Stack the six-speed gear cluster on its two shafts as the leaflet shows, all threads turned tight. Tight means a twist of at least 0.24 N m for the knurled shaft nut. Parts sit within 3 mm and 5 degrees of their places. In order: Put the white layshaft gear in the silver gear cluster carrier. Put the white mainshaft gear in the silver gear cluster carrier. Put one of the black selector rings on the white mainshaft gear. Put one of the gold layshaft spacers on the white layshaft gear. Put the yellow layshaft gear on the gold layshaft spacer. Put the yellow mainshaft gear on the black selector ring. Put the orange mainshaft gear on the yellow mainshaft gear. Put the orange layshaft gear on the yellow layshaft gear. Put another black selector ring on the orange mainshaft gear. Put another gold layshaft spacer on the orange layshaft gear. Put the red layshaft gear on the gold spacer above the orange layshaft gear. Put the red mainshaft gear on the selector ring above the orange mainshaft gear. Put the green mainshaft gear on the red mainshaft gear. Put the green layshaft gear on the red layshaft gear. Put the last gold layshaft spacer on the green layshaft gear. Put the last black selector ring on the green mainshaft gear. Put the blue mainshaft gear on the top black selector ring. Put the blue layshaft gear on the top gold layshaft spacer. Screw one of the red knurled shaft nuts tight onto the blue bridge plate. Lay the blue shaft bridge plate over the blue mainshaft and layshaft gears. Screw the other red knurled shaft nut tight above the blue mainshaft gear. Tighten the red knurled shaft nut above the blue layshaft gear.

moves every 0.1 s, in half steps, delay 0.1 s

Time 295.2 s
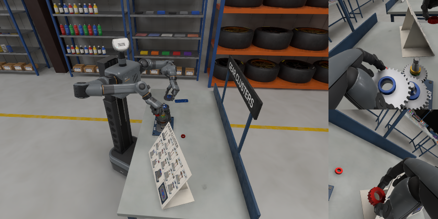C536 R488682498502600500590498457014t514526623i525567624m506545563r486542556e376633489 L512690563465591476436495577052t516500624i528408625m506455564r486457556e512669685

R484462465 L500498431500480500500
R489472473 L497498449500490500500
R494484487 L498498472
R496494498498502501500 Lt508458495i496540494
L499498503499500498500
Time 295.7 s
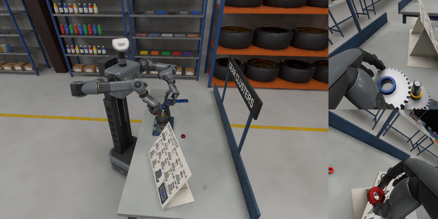C536 R485675490502600500590498456014t516525623i525567624m506545563r486542556e371632491 L512690549468591472427495568052t516500624i528408625m506455564r486457556e518673667

R501498504500500500500
hold
hold
hold
R498500501 L488496489
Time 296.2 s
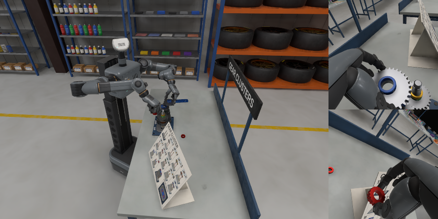C536 R485674491501600499590499456014t516525623i525567624m506545563r486542556e371631491 L512690549469591472427496568052t517500624i528408625m506455564r486457556e518674667

L477496477
L467496464
L461496459
L463498462
L470500469
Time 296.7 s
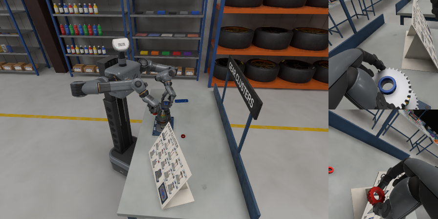C536 R485675490501600499590499456014t516525623i525567624m506545563r486542556e371632491 L504690541469591472427496568052t518500624i528408625m506455564r486457556e519675658

L478508478
L484520487
L492528496
L497532499
L500528500
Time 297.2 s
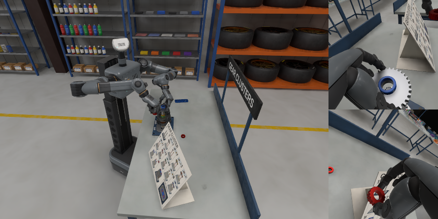C536 R485675491501600499590499456014t516525623i525567624m506545563r486542556e371632491 L500696536469591472427496568052t518500624i528408625m506455564r486457556e518678652

L499526503
L499524503t504458495
L498522501
L498520501
L498520501e498506508
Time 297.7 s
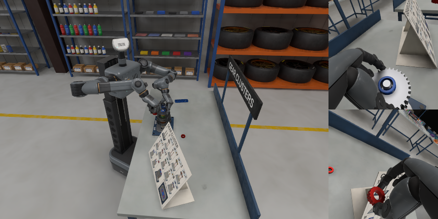C536 R485675491501600499590499456014t516525623i525567624m506545563r486542556e371632491 L500704536469591472427496568052t515500624i528408625m506455564r486457556e517682653

L501522502e497508507
L500518500t508458495e498506504
hold
L501500502
hold
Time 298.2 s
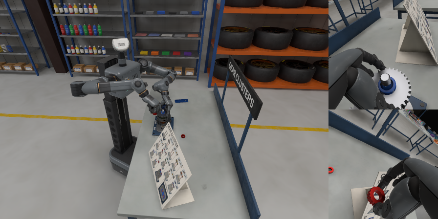C536 R485675491501600499590498456014t516525623i525567624m506545563r486542556e371632491 L500708536469591472427496568052t517500624i528408625m506455564r486457556e516684654

hold
L500500500t504467498i497530497
Lt501489501i499510501
Lt500501500i500499500
Lt500501500i500499500
L498498501t500501500i500499500
L498496501t500501500i500498500
L503482505t500505500i500495500m500500502r500501502
L507464510t501507499i501492499m500501506r500501505
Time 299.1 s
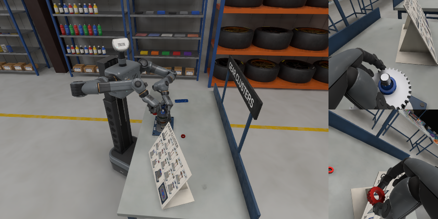C536 R485675491501600499590499456014t516525623i525567624m506545563r486542556e371632491 L500708536469591472427496568057t517504623i528405625m506455564r486457556e516684654

L507448514t500505500i500494500m500500506r500502506
L505438518m500500506r500502506
L509444535m500500505r500501505
L517456554502502499500m500500504r500500504
L529472577503508498500m500500503
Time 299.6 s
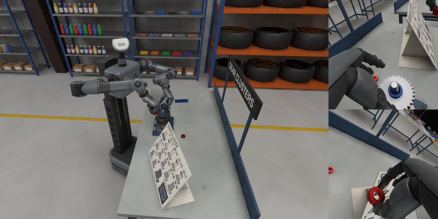C536 R485675490501600499590499456014t516525623i525567624m506545563r486542556e371632491 L502695541469591472427496568067t517510623i529397625m506456572r487460564e518677658

L537484591506512494500e485464597
L540492596506512491500
L541496598506514491500
L541500598507514493500
L540500596507514493500
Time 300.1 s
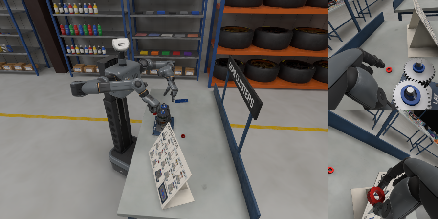C536 R485675491501600499590499456014t516525623i525567624m506545563r486542556e371631491 L512690566472594478434498575067t517510623i529398625m506456575r487460566e513668683

L543500597506514491500
L542500599504514492500
L542500599504516492500e419398566
L541502598506516491500e412368542
L539512594506514491500e413354510
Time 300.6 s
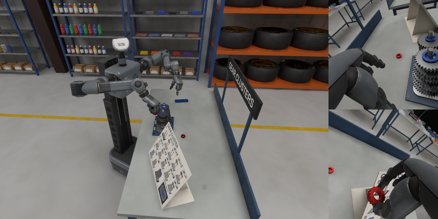C536 R485675491501600499590499456014t516525623i525567624m506545563r486542556e371631491 L524691593477596486444499583067t517510623i529398625m506456575r487460566e494648707

L537524591506514491500
L538536590505514489500
L536548587505514489500
L534560583503514491500
L532568577503516491500
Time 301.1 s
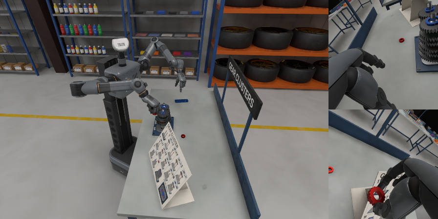C536 R484675490501600500590498456014t516525623i525567624m506545563r486542556e371631491 L534699618485599493456500590067t517510623i529398625m506456575r487460566e477622707

L530574574505516489500
L525576567504514488500
L524578565502514489500
L524580565502514489500
L524576561503512491500
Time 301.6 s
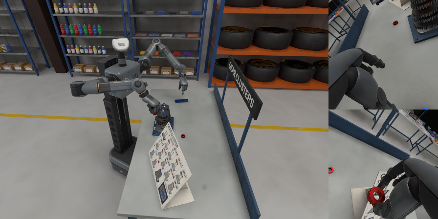C536 R485675491501600499590498456014t516525623i525567624m506545563r486542556e371631491 L543719638494600497468502595067t517510623i529398625m506456575r487460566e480627709

L522568555503510493500
L517554544
L511538531501502497500
L506520516
hold
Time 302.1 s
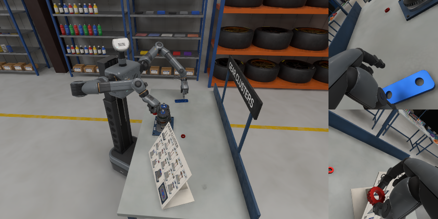C536 R485675491501600499590498456014t516525623i525567624m506545563r486542556e371631491 L549736652499600498475502597067t517510623i529398625m506456575r487460566e484635710

hold
hold
hold
L496512493t500497501i500504500
L491526487t500491501i499510500
L489536481t500488501i499512500
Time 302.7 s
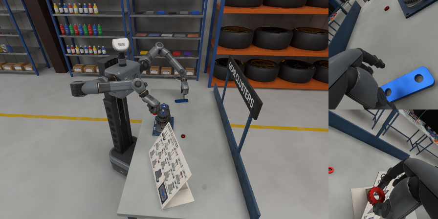C536 R485675491501600499590498456014t516525623i525567624m506545563r486542556e371631491 L549738652500600498475502597066t517509623i529399625m506456575r487460566e485636710

L491542482i500505500
L494542487i500503500
L497538495
L499528498t500505499i500504500
L499520498t500492501i499515500m500500498r500500498
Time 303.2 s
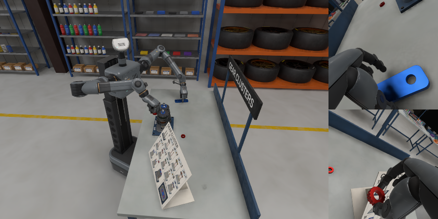C536 R485675491501600499590498456014t516525623i525567624m506545563r486542556e371631491 L547749648500600498475502597047t517497624i528410625m506456575r487460566e488644710

L500510500t500500499i500502500m500500501r500500501
Lt500487500i499509500m500500499r500500499
Lt500498499i501492500m500500501r500500501
Li501492500
Li501490499
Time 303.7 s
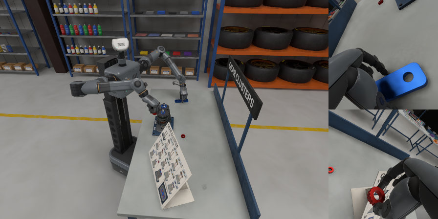C536 R484674491502600499590498456014t516525623i525567624m506545563r486542556e371631491 L547751648500600499475501597043t517497624i527418625m506456574r487460566e489645710

Lt500497500i500502500
L499502498t500494500i500504500
L498500501i499506500
L500500500t500494500i499505500
Lt500495500i499505500
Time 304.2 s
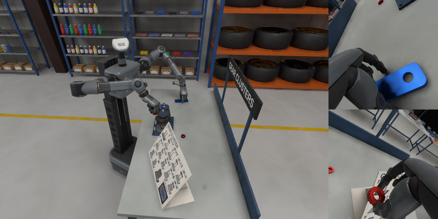C536 R485675491501600499590498456014t516525623i525567624m506545563r486542556e371632491 L546751648500600499475501597044t517495623i527414625m506456575r487460566e488645710

Lt500495500i499505500
Lt500495500i499505500
Li499505500
L500502500t500496500i499505500
Lt500496501i499505500
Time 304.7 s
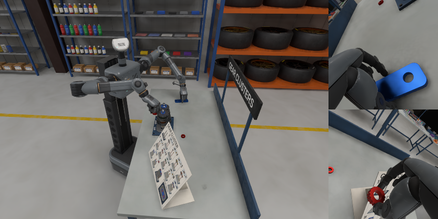C536 R485675491501600499590498456014t516525623i525567624m506545563r486542556e371631491 L547750648500600498476501597035t517491623i526422625m506456575r487460566e488645710

Lt500495501i500501500
Lt500495500i500499500
hold
Lt500495500
Lt501497500i500503500
Lt500492500i499508499m500500498r500500499
Lt501487499i499513498m500500497r500500497
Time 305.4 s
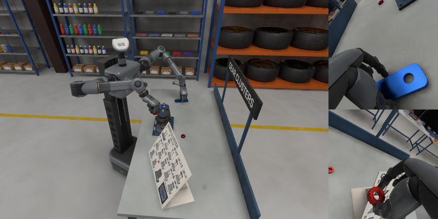C536 R485674491501600499590498456014t516525623i525567624m506545563r486542556e371631491 L546750648500600499475501597031t517488624i526425625m506456575r487460566e488645710

Lt501486498i499512497
Lt501484498i499513497m500500497r500500497
Lm500500497r500500497
Lm500500497
Lm500500497r500500497
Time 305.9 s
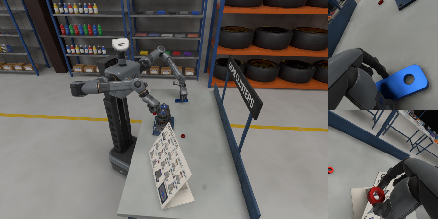C536 R485674491501600499590498456014t516525623i525567624m506545563r486542556e371631491 L546750648500600499475501597028t516487624i526428625m506456570r487460562e488645710

hold
Lt502484498m500500497r500499497
hold
Lm500500497r500499498
hold
L501500497
Rt509533487i497466483 L502484496m500499499r500499499
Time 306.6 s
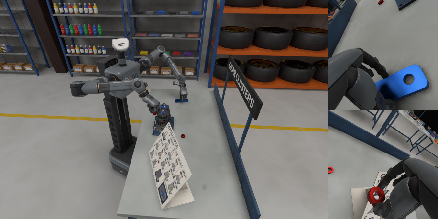C536 R485674491501600499590498456014t516525623i525567624m506545563r486542556e371631491 L546750648500600499475501597028t516486623i526428625m506456564r487458557e488645710

L503466491
L507452471500498500500
L513444448500494500500
L519446427500482500500
L522452413500472500500
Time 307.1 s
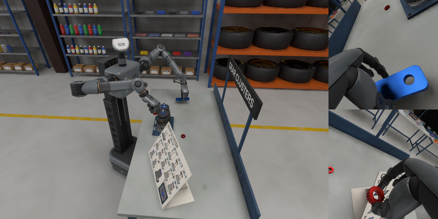C536 R485674491501600499590498456015t519525623i525567624m506545563r486542556e371631491 L549740640500600499472501596028t515486623i526428625m506455564r486457557e488642710

L522456406500468500500
Rt505534487 L518460408500466500500t504485498
L508460408499464498500
L500456406499462498500
L490452406499462498500
